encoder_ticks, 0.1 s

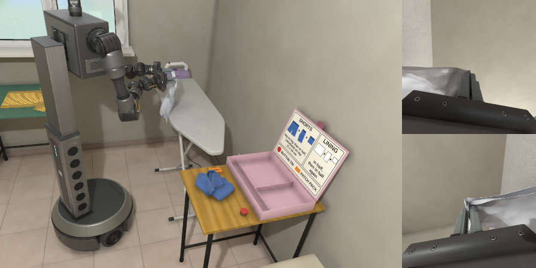R joints 8 10 -45 108 56 -22 -96, 581 -180 316, 99 -15 -3, -3 1 -100, 8. L joints 36 10 -69 88 23 -21 -58, 630 -87 333, 81 -58 -3, 2 -1 100, 2. Torso joints 943. Base. Camera -648 -1543 1049, 64 56 -53, 70 -71 9
2138,2159,1537,3280,2687,1803,950,8,2453,2158,1266,3053,2308,1805,1385,2,943,0,0,2048

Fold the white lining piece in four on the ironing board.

2150,2171,1549,3227,2658,1806,1011,6,2459,2130,1266,2976,2302,1842,1402,0,944,0,0,2048
